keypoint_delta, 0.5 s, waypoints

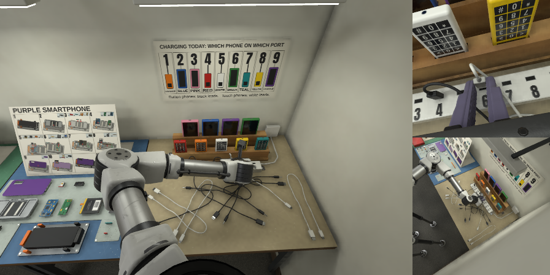R 106 659 536, -3 68 73, 100 0 5, 15. Base. Head -3 44. Camera 723, 0 69 72, 100 0 0

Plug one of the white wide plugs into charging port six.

R499510500515501502486501500 B500500500
